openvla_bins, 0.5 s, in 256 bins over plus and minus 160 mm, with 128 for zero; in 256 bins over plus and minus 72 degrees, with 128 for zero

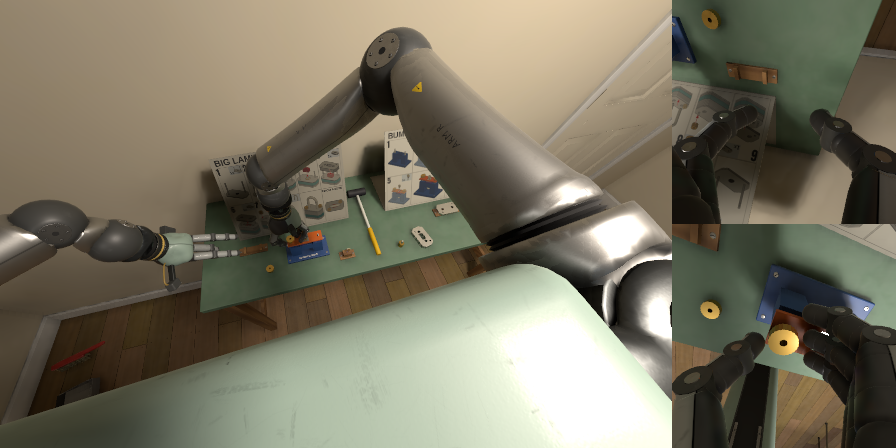R -147 46 720, 0 53 85, 79 -52 33, 32, tips 0 -26 145, 23 24 147, 0 24 146, -23 24 147. L -373 87 628, 11 24 96, -96 27 5, 44, tips 0 31 145, 23 -103 129, 0 -30 147, -23 -103 129. Base. Head -16 58. Camera 1601, 0 -52 -85

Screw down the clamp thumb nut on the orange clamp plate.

128 129 128 128 90 65 66 128 128 128 128 128 128 128 128 128 128 128 128 128 128 128 128 128 128 89 128 128 128 128 128 128 128 128 128 128 128 128 128 128 128 128 128
